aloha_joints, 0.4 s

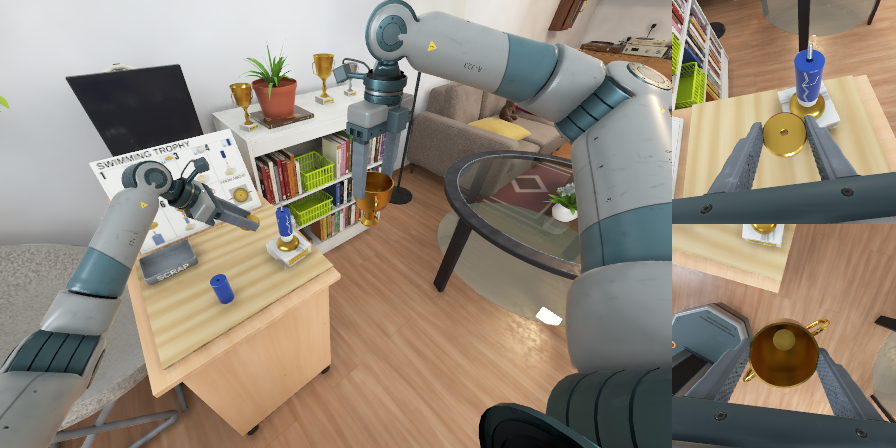R joints 108 50 -85 109 -73 103 -142, 543 -274 336, 0 0 -100, 41 -91 0, 80. L joints 56 13 -34 79 -114 87 -34, 744 -7 157, 17 -64 -75, -97 -25 0, 53. Torso joints 652. Camera 135 -32 635, 70 -27 -66, -36 -93 0
[0.979, 0.220, -0.591, 1.383, -1.987, 1.512, -0.597, 0.41, 1.880, 0.871, -1.489, 1.905, -1.273, 1.796, -2.484, 0.63, 0.652]

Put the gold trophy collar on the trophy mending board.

[0.945, 0.239, -0.601, 1.166, -1.882, 1.501, -0.980, 0.33, 1.880, 0.871, -1.489, 1.905, -1.272, 1.797, -2.484, 0.55, 0.652]
